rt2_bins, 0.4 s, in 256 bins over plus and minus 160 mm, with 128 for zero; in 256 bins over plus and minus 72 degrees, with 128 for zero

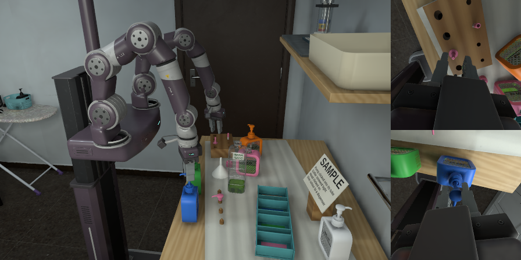R 330 -187 181, 0 0 -100, 42 -91 0, 24. L 374 331 135, 7 17 -98, 92 -39 0, 30. Base. Camera 518 -1069 742, -16 90 -40, 99 17 -3

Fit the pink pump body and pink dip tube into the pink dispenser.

0 127 128 124 128 128 128 255 128 128 128 128 128 128 173 128 128 128
